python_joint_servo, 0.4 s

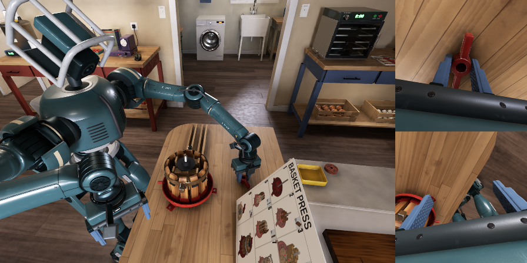R joints 134 61 -125 118 -70 85 85, 385 -272 1003, 1 1 -100, -57 -82 -1, 106. L joints 89 10 -118 40 -68 72 -22, 621 157 806, -1 1 -100, 75 66 0, 32. Torso joints 346. Base. Camera 665 -440 1504, -31 73 -61, 93 38 -2
right.servo_j([2.342, 1.062, -2.175, 2.062, -1.223, 1.480, 1.478])
right.gripper.move(0.106)
left.servo_j([1.547, 0.177, -2.066, 0.697, -1.191, 1.250, -0.389])
left.gripper.move(0.032)
torso.move(0.346)
base.move(0.000, 0.000, 0.000)

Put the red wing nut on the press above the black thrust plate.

right.servo_j([2.343, 1.063, -2.175, 2.064, -1.223, 1.480, 1.479])
left.servo_j([1.570, 0.190, -2.064, 0.727, -1.192, 1.259, -0.375])
left.gripper.move(0.018)
